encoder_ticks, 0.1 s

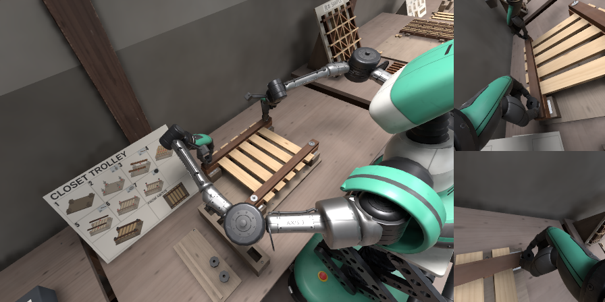R joints 118 17 -99 85 66 -96 107, 617 -40 130, 2 0 -100, 77 -64 1, 12, tips 20 28 125, 15 66 126, 6 45 62, -10 43 55, -22 42 51. L joints 94 51 -62 64 108 -88 -63, 622 299 131, 0 0 -100, -24 97 0, 12, tips 20 -28 124, 15 -66 125, 7 -45 62, -10 -43 56, -22 -42 51. Torso joints 139. Base. Camera 127 580 758, 54 -41 -73, -69 -72 -10
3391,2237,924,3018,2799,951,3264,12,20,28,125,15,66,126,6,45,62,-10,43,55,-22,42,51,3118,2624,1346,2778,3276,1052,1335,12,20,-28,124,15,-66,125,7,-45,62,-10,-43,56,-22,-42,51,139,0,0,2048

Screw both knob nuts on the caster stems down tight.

3392,2238,925,3021,2799,950,3265,0,20,55,114,20,38,114,6,45,63,-10,43,55,-22,42,50,3113,2635,1348,2798,3273,1067,1362,0,18,-41,120,17,-52,121,7,-44,63,-10,-43,56,-21,-41,52,139,0,0,2048
